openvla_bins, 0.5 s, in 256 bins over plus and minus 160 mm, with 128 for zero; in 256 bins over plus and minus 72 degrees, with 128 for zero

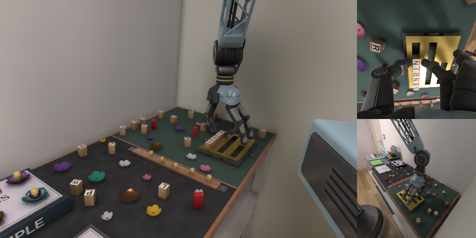R 158 44 861, 0 94 33, 81 20 -55, 22, tips 0 -24 175, 30 97 174, 0 22 177, -30 98 174. Base. Camera 394, 6 -93 -37

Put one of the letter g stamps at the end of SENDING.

112 95 121 131 122 124 43 128 127 129 128 147 116 128 129 128 128 146 117 128 128 128
